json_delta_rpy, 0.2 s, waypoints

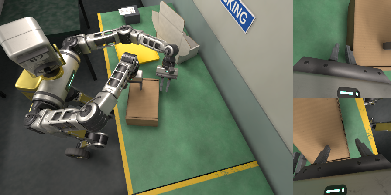R 401 51 96, 0 0 -100, -100 -6 0, 80. L 571 76 72, -5 -56 -83, -100 8 0, 20. Base. Camera 537 -459 881, -6 50 -86, 99 12 1

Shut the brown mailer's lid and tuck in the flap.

{"right": {"position": {"x": -1.1, "y": 0.9, "z": -6.0}, "rotation": {"roll": 0.0, "pitch": 0.3, "yaw": 0.0}}, "left": {"position": {"x": -5.8, "y": 11.0, "z": 35.3}, "rotation": {"roll": 2.5, "pitch": -0.2, "yaw": 2.5}}, "base": {"forward": -0.2, "left": 0.1, "turn_left": 0.0}}
